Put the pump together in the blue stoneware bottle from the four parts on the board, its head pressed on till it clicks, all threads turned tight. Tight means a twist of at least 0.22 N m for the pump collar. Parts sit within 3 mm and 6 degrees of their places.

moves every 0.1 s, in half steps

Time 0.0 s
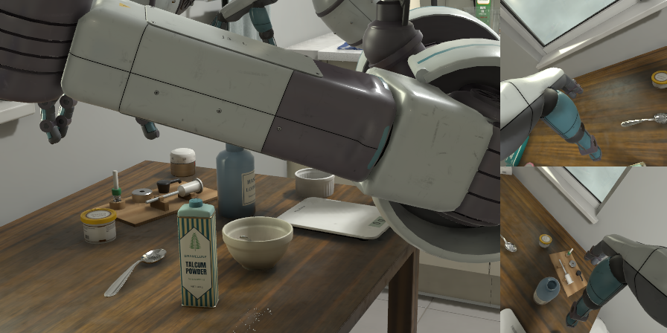C517 R493568671499600500400499510119t521486652i530630654m506630655e603590675 L442573549499600500600501490119t521514652i530370654m506370654e447520433

hold
B497499501
B490498502
B479495504
B468492506
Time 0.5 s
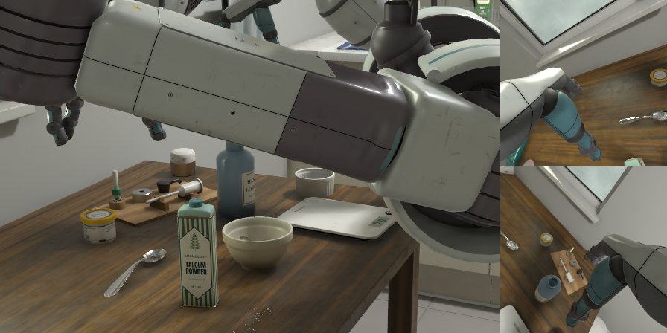C517 R496568671500600500400500509119t521486652i530630654m506630655e606590675 L446573549500600500600500491119t521514652i530370654m506370654e452520433

B457489508
B449488510
B442486512
B437485513
B433483514
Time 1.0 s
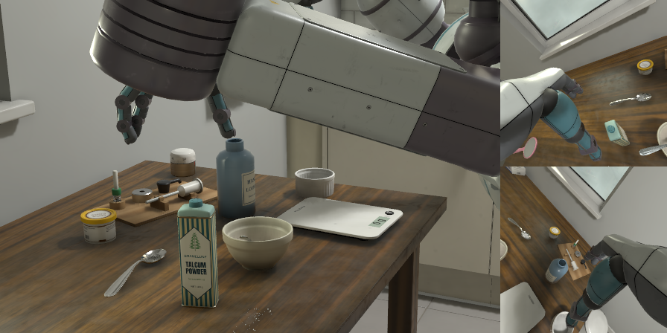C517 R519568671499600500400499505119t521486652i530630654m506630655e627590680 L474573548500600500600500495119t521514652i530370654m506370654e481520432

B431483514
B430482514
B432483513
B435484513
B441486512
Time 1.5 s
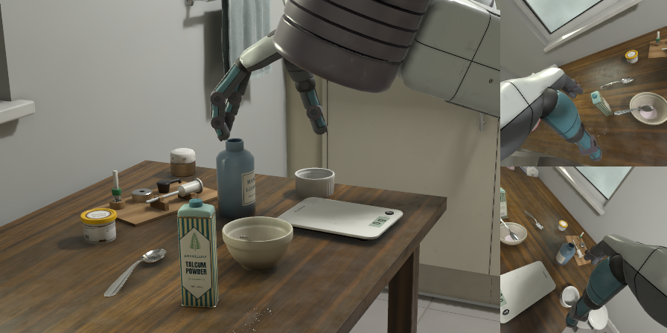C517 R548568674499600500400499500119t521486652i530630654m506630655e654590687 L508573548499600500600501500119t521514652i530370654m506370654e521520433

B447487511
B456489509
B465491507
B475494505
B485497503
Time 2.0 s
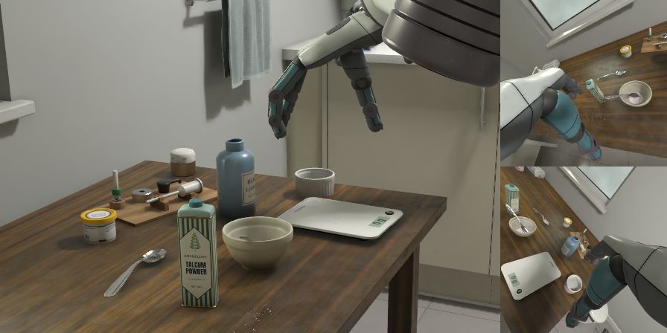C517 R562567676499600500400499498119t521486652i530630654m506630655e670590692 L526572549499600499600501502119t521514652i530370654m506370654e545520434

hold
hold
hold
hold
hold
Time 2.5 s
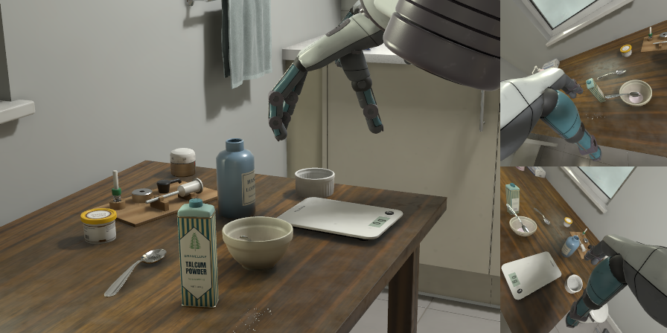C517 R562568675499600500400499497119t521486652i530630654m506630655e671590693 L526573549500600500600500503119t521514652i530370654m506370654e546520434

hold
hold
hold
hold
Ri499500500m500494500
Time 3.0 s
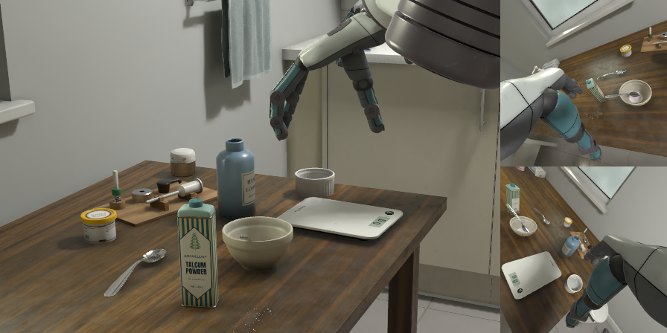C517 R563568675499600500400499497119t521486652i530630654m506630655e671590693 L526573549500600500600500503119t521514652i530370654m506370654e547520434

Ri496500500m500465495
Ri493500499m501435470
Ri493500499m502436449
Rm503460446
Rm502486466
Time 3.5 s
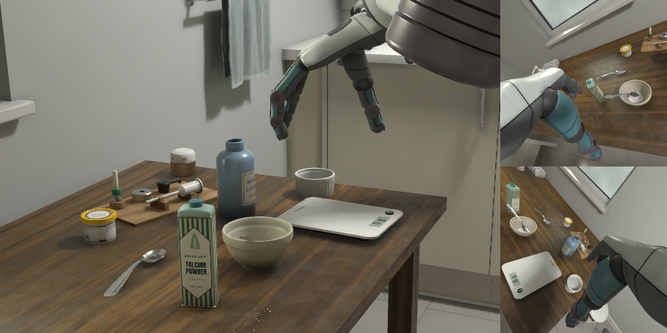C517 R563568675499600500400499497086t521486652i522629653m508556601e671590693 L526573549500600500600501503119t521514652i530370654m506370654e547520434

hold
Rm500499496
hold
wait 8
R486508504497504501500t500502501i500491502 L494506515504500500500t500498501i500502501m500502500
R471518507494508503500t500506501i500487502 L485516531512502500500t500496501i500505501m500505500
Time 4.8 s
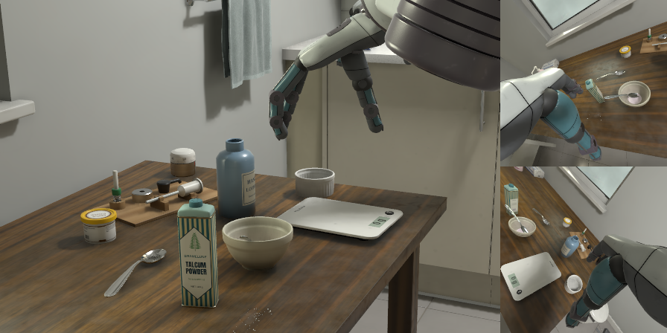C517 R562568675499600499400499498084t521486652i522628653m508554593e671590693 L526573549499600501600501503119t522513652i530371654m506370654e546521434

R450532511488514505500t500509501i500485501 L475528552519502499500i500504501
R435542514485518506500t500511501i500488500 L466536568523502499500t500496501i500504500m500505500e477548521
R419552517483522509500t500511501i500489500 L461544581529502498500t500487503i500506502e473560531
R413558520482524511500i500490500 L459548589533504498500t500498500i500501500m500501500e474566529
R409560522481526510500t500504498i500489500 L457550593535504499500t500493501i500504501m500503500
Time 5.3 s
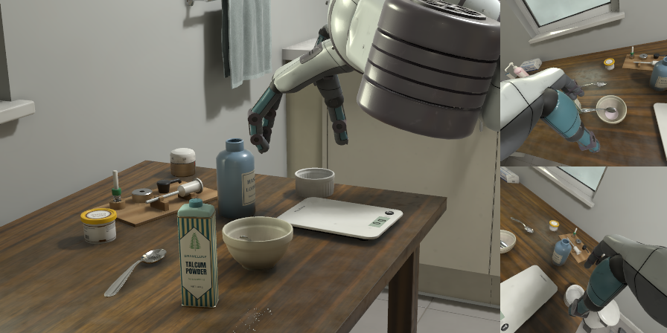C517 R542580679492599486402495517058t522501654i522605654m508554593e669589693 L517583570502597524600498500106t522503654i530378656m506376654e540534441

R408560521481526510500t500506499i500489500 L457550593534504501500t500485501i500511501m500506500
R407560519480528512500t500509499i500489500e485484506 L459548589532502500500t500504499i500498499m500501500e480578532
R409560520480528512500t500510500i500495500e483480506 L463546582532502500500m500498500e484572528
R410560521480526512500t500511500i500496500e475480507 L470534566527502501500
R410560521481526513500t500511500e473478508 L478528547521502500500
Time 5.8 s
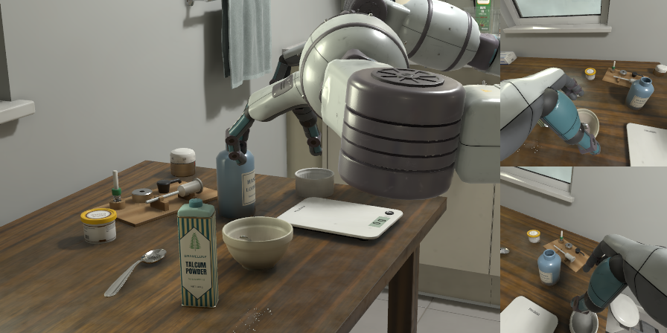C517 R518595684480594471409493540039t522514653i522594654m508554593e664584695 L508594592503589546600498496109t522507653i530377655m506377654e535551449

R410560518481528513500t500505500i499500500 L486514529
R410560518482528511500t500511499i501487498m500500498 L490512517509500500500
R410560518480528512500t499500500i500499500m500500499 L489512524511500501500
R409560520480528512500t500502500 L484522537514500499500
R409562520480528512500t500504500i500500501 L471532559521502500500
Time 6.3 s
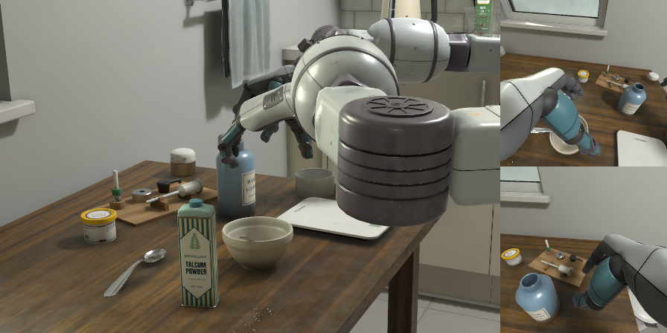C517 R494610688465585461421495561031t521521653i522591654m508554592e652574697 L504598600504583555600498496110t522507653i530377655m506377654e534559452

R409560520482526511500t500503500i499502500m500500501 L464542576526502499500e496572539
R417556517483524509500 L458550587531502499500e499584547
R429548515486522508500 L457552593535502499500e503592552
R448536510489518508500 L457554593535502499500e509600558
R464524507493512505500 L457552593535502499500e513598562
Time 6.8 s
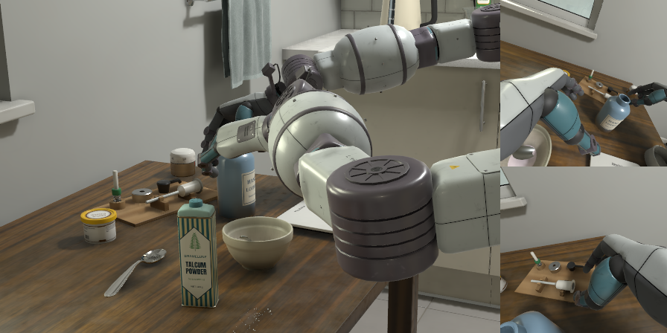C517 R476621691453577458433500574028t521524653i522592654m508554593e634560697 L493610623507566575600498492110t522507653i530377655m506377654e534580465

R482510504 L460548588532502500500e517592563
L466544577530502501500e520584562
L474530559522500501500e519566548
L483522539516500500500e516550537
R500500500 L489512519e510528519
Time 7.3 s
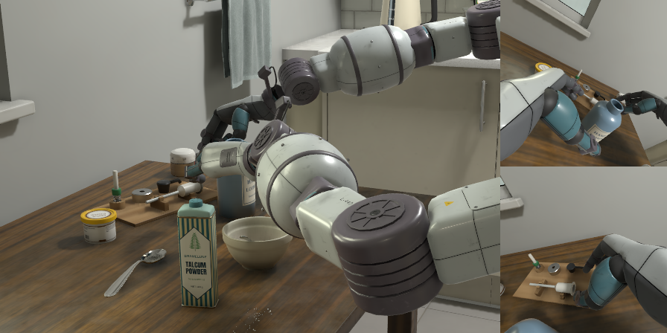C517 R475622692452577458434500575028t521524653i522592654m508554593e632558697 L487618639510551586599499489110t522507653i530377655m506377654e538596479

Le505512507
L500498500502498501500
L500498500
hold
R498502499t500501500i500499500 L499502502
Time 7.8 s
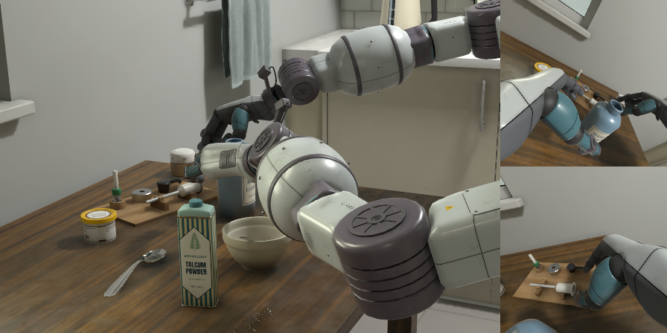C517 R475622692452577458434500575028t521524653i522592654m508554593e631558696 L486618640509550586600500490110t522507653i530377655m506377654e539598480

R490514494t500504500i500496500 L501508510
R482528487 L503518520t500499500i500501500
R473544483t500499500i500501500 L502528533e506512533
R468550480t500504500i500496500m500500499 L502536540t500498500i500502500m500502500e510516543
R471546479t500499500i500499500m500501500 L505534544t500498500m500501500e511514545
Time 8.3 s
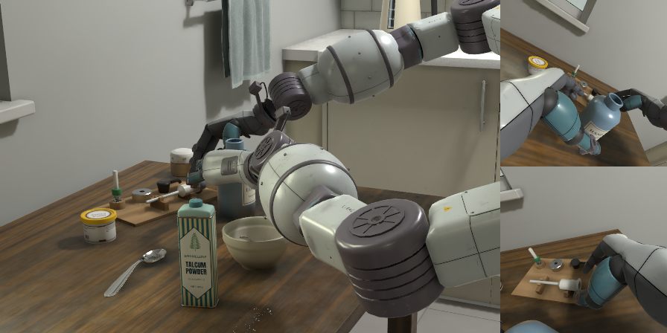C517 R469631688452577458434500575024t521527653i522589654m508554592e623554695 L487624647509550586599499490108t522506653i530378655m506378654e540601486

R476536482t500501500i500499500 L505530544t500493501i500504501m500503500
R482530483t501507499i501493499m500500498 L504526541t500497500i500502500m500503500
R485524487t500500501i500499500m500500501 L506524542t500496500i500504500m500505500
R491516492t500502500i500497500m500500501 L504522534t499497499m500505500
Rt499498501i499503501 L503514527i500504500m500505500
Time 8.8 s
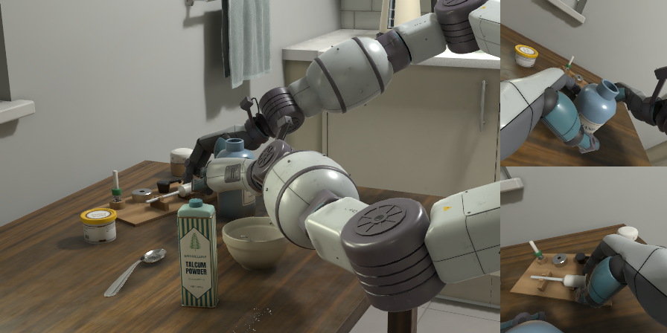C517 R465638684452577458434500575020t522530653i522586654m508554593e614552692 L488631657509550586599499490096t522500653i530383655m506383654e544604497

L501508514t500497500i500501500m500501500
Rt500499500i500501500 Lt500491501i500506500m500504500
Lt500499500i500501500m500501500
Rt500503500i500497500 Lt500499500m500502500
Rt500507500i501494500 Lt500498500i500501500m500504500
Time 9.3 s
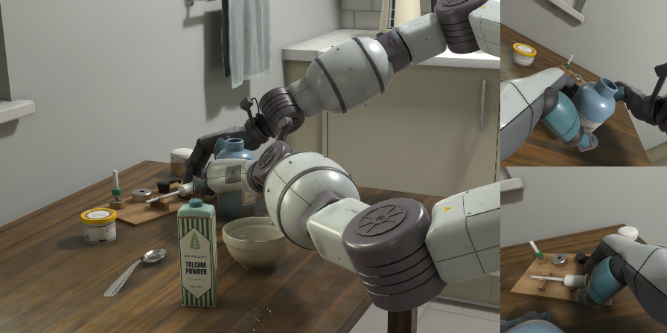C517 R465638684452577458434500575020t521530653i522586655m508555593e614552692 L488631658509550586600500490089t521496653i530386655m506386654e544605499

Rt500510500i501491500 Lt500493500i500506500m500507500
Rt500507500i501492500 Lt500490500i500509500m500510500
Rt500504499i500495499m500500499 Lt500490500i500511500m500511500
Rt501508497i501491497m500499496 Lt500502500i500511500m500499500
Rt502514495i502486495 Lt500498500i500500499m500501500
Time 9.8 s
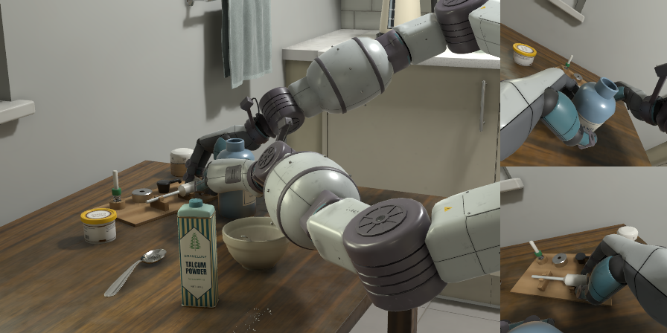C517 R465638684452577458434500575010t521536653i523578654m509554591e614552692 L488631658509550586600500490076t521491653i530396655m506393655e545605499

Rt502515496m500500496 Lt500490500i500502500m500502500
Rt501512497i501490497m500500496 Lt501481499i500506500m500506499
Rt501507499i501496499m500500496 Lt501481499i500509500
Rm500500496 Lt501482499i500511500m500508499
Rm500500496 Li500512499
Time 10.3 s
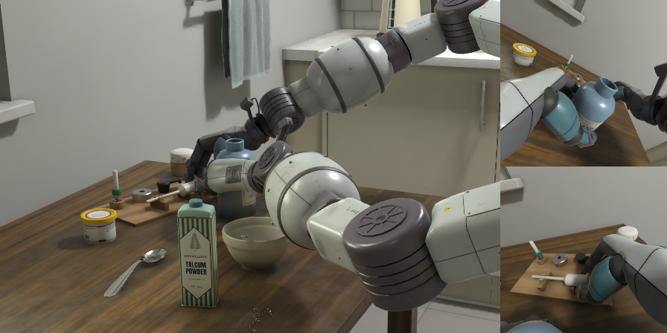C517 R465638684452577458434500575009t521537653i524579654m509554585e614552692 L488631658509550586600500490074t522488653i530395655m506393655e545605499

Ri500494499m500500496
Lt501482498i500511499m500508499
Rt501506499m500500497
R500496500
R500482500m500501498
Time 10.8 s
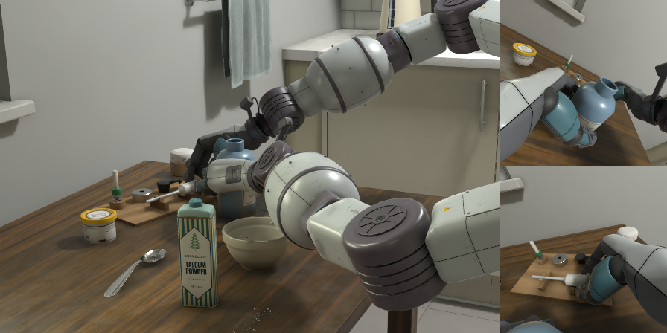C517 R465637684452577458434500575009t521537653i523579655m509554580e615552692 L488631658509550586600500490073t522488653i530396654m506394654e545605499

R500466500500498500500e516498504
R500448500506494501500
R501438498512490502500
R500438496520484505500
R501446494526478503500
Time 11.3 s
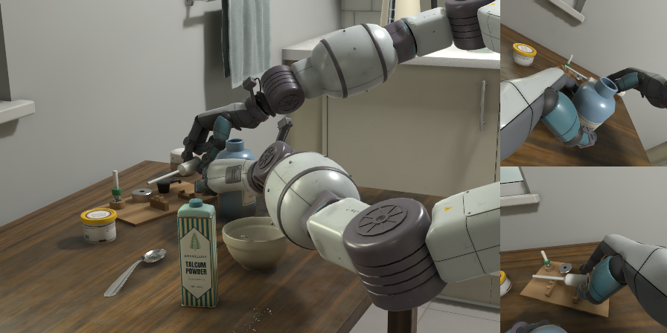C517 R465624684454580462428491569010t521537653i523579655m509555579e619551694 L488631658509550586600500490073t521488653i530396654m506394654e545605499

R502452492530476503500
R504452493529474505500
R505454491529474505500
R506452490529476505500
R507452488529476505500
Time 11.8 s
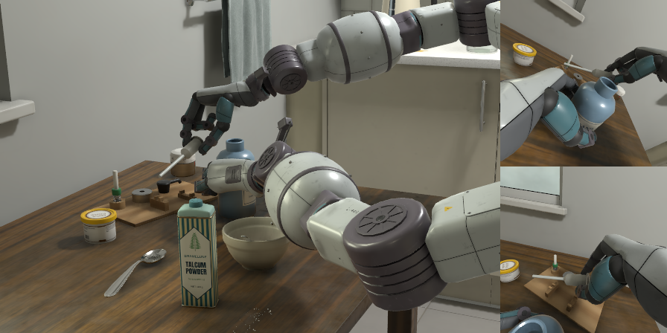C517 R466612683457587475416472546010t521537653i523579655m509555579e624550695 L488631658509550586600500490073t521488653i530396654m506394654e545605499

R507452488529476505500
R510454487529476505500
R511456485529476505500
R511456485528474504500
R510456483529474502500
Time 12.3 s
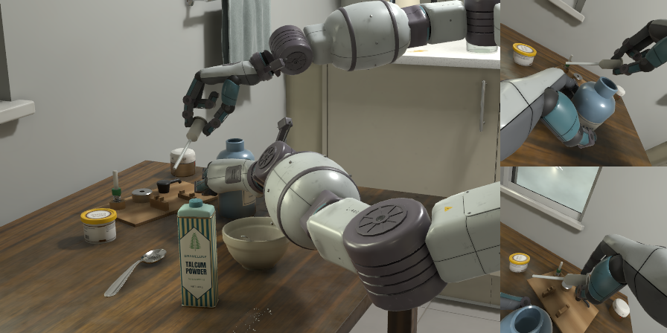C517 R469601680457590488411460521010t521537653i523579655m509555579e629551696 L488631658509550586600500490073t521488653i530396654m506394654e545605499

R512456484530476503500t501508498i501493498m500501499
R513456485529476505500t501507498i501494498
R514456483529476505500
R514456483529476505500
R515458481529474505500i501494499
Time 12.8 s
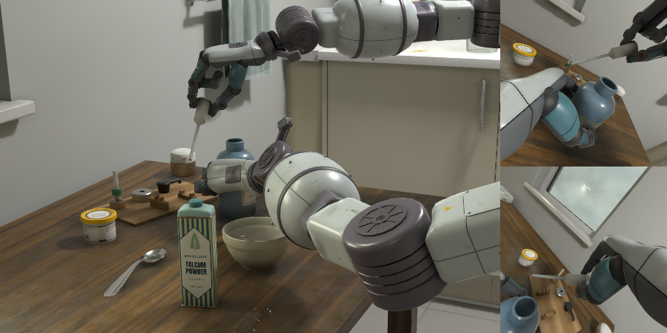C517 R472589676454589505412455488010t521537653i523579654m509556579e633553696 L488631658509550586600500490073t521488653i530396654m506394654e545605499

R515460481528474504500
R515460481529476502500i501493498
R515460481530476503500t501506499i501493499
R518460480529476505500
R518462480529476505500
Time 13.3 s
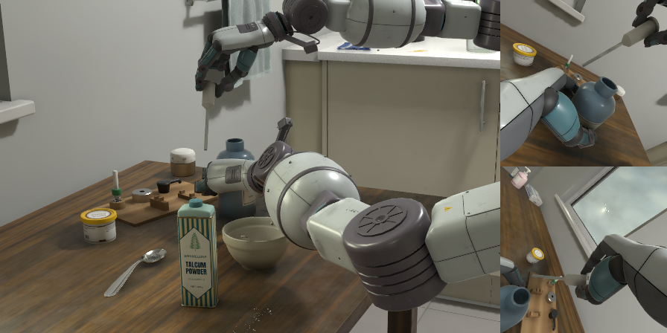C517 R476579672448584517419459458010t522537653i524579655m509556578e636555697 L488631658509550586600500490073t521488653i530396654m506394654e545605499

R519462479530476503500
R520462477530474503500
R523464476529474502500
R524466477528476504500t501509498i501492498
R525468475529476505500t501507498i501494498
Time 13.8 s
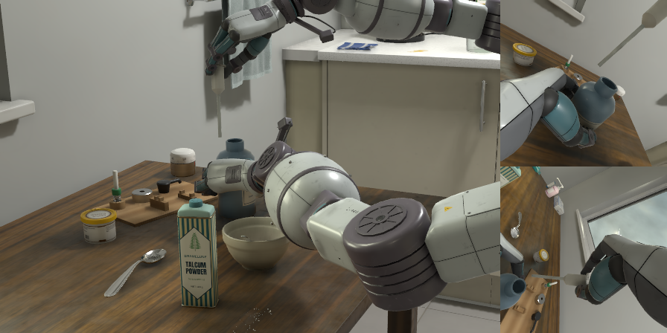C517 R482569667440575527433471432010t522537653i524579655m509556578e638557697 L488631658509550586600500490073t521488653i530396654m506394654e545605499

R525472475529476505500
R527476472530476503500
R528482470529476502500t501507498i501493498
R527492472526478503500t501506499i500494499
R523502476521482503500t501508498i501492498
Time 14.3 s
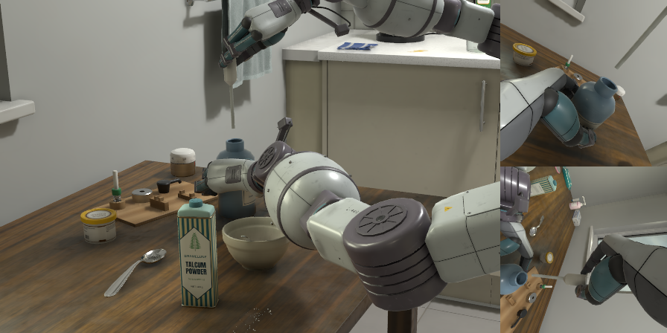C517 R488564660432566532448487416010t522537653i524579654m509556578e640561698 L488631658509550586600500490073t521488653i530396654m506394654e545605499

R515504486t501506499i501494499
R506502494504496500500
hold
Ri500494498
R500502500
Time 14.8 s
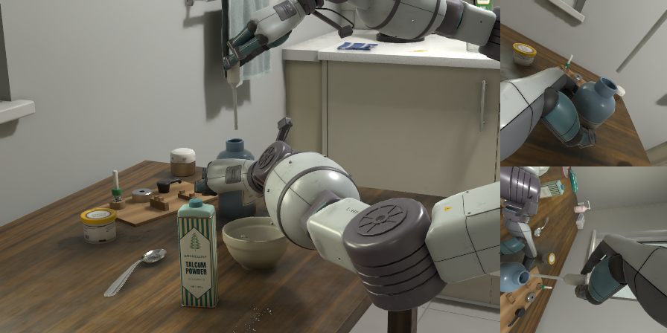C517 R489565658430564532452491413010t522537653i523579655m509556578e640563698 L488631658509550586600500490073t521488653i530396654m506394654e545605499

R499514502
R498528503503500502500
R499542506505500503500
R500552504
R501564503502500501500
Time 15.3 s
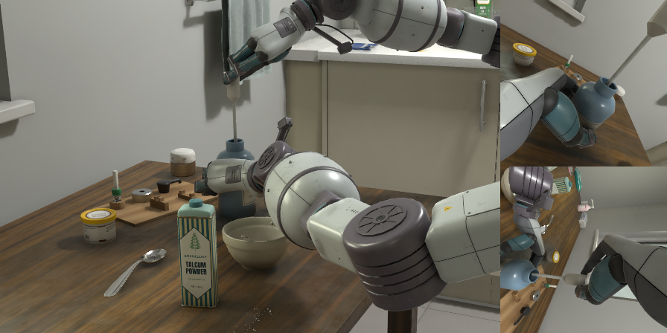C517 R489574660429562534452493413010t522537653i523579654m509556578e642567698 L488631658509550586600500490073t521488653i530396654m506394654e545605499

R500572500
R500576500e516522500
R500572500e516518500
R500562500e512516500
R501550498e507512499
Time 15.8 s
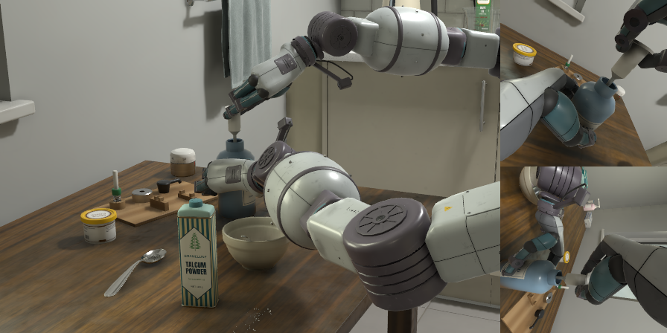C517 R489591660429562534452493413010t522537653i523579654m509556578e645572697 L488631658509550586600500490073t521488653i530396654m506394654e545605499

R501546498
R500544500
R500540500
R500534500
R502522501
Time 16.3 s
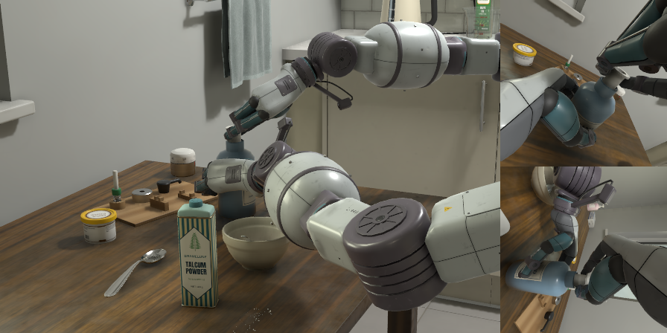C517 R489602660429562534452493413010t522537653i523579654m509556578e646574697 L488631658509550586600500490073t521488653i530396654m506394654e544605499

hold
hold
hold
R499502497
R498506499t500505499i501496499
R500506500t500502500i500499500
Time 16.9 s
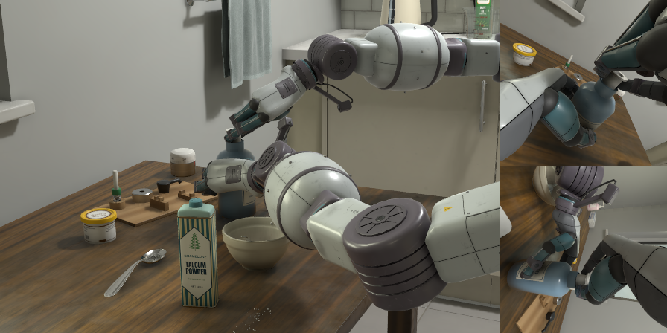C517 R489603660429562534452493412010t522537653i523579654m509556578e646574697 L488631658509550586600500490073t521488653i530396654m506394654e545605499

R502506501t500499500i500501500
hold
R500506500t501500500i500499500
R498506499i500499500 Lt502481499i499510500m501508499
R500506500t501499500i500501500
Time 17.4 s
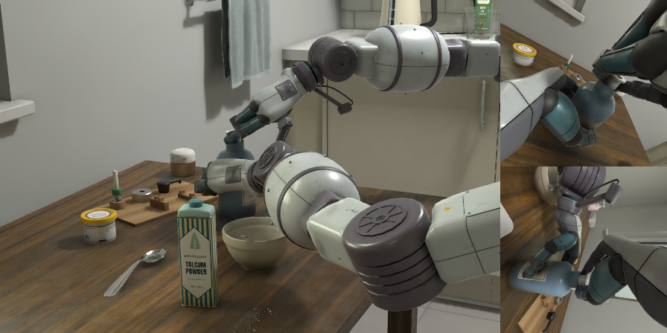C517 R489603660429562534452493413013t521535653i523580655m509556578e646575697 L488631658509550586600500490073t521488653i530396654m506394654e544605499

R500506500t501495500i499505500m500500501
Rt502490500i499511500m500500502
Rt502488500i499513500m500498509
Rm500498510
Rt499498500i499502500m500498509
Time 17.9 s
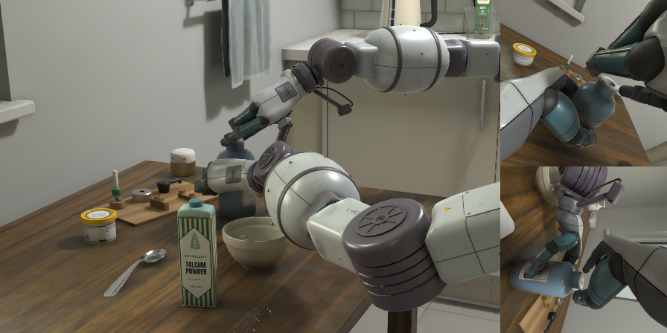C517 R489604660429562534452493413030t522524653i522593655m509554586e646575697 L488631658509550586600500490073t522488653i530396655m506394654e545605499

R500496500t499502500i500498500m500500506
R500482500i500497500
R497466501498502499500m500501503
R481456501493506496500
R461458503487512490500t500501500i500499500
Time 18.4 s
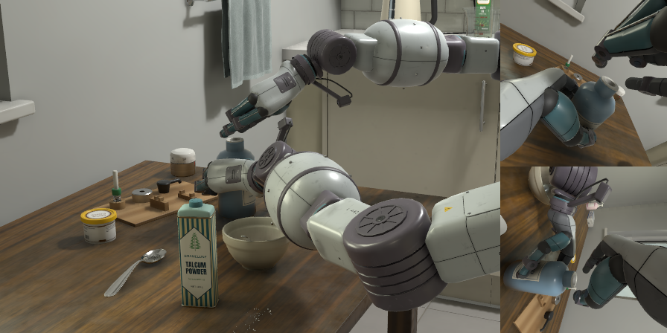C517 R488599660430563534450492414027t522525653i522591655m509554593e645572697 L488631658509550586600500490073t522488653i530396655m506394654e545605499

R438476509480518486500t500505500i501495500
R422496511478522483500
R417510513474524481500e405370476
R417512513474524481500t500504499i500497499m500500499e401392467
R417516513473524483500t499500500i499500500m499500500e400418462
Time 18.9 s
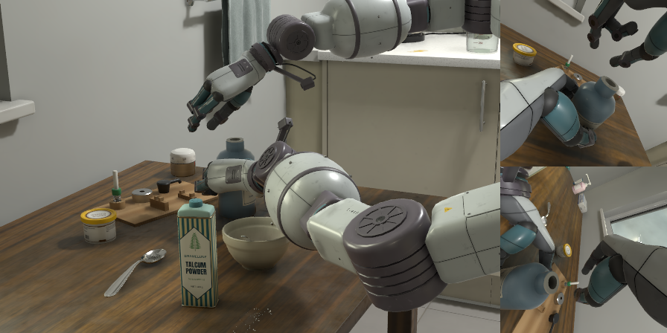C517 R470598662447579531434484427020t522530653i523586654m509555593e623542693 L488631658509550586600500490073t522488653i530396655m506394654e545606499

R416516515473524483500t500502500i500497500m500500499e402438458
R416518515474526481500t500508499i501492499m500500497e401458456
R418518516476526482500t500500501i500501500m500500501e404476455
R416518515475524484500t500498500i500502500e403488452
R418522516475524484500i499504501m500500502e403506452
